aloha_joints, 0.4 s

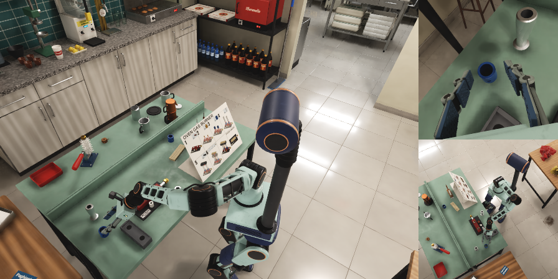R joints -73 62 -63 109 123 40 92, 622 304 78, 62 32 -71, 46 -89 0, 63. Torso joints 370. Base. Camera -18 810 1199, 21 -72 -66, -96 -30 1
[-1.275, 1.081, -1.107, 1.896, 2.152, 0.706, 1.609, 0.45, 0.370, 0.000, 0.000, 0.000]

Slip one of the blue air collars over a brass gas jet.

[-1.259, 1.145, -1.068, 1.853, 2.227, 0.686, 1.583, 0.45, 0.370, 0.000, 0.000, 0.000]
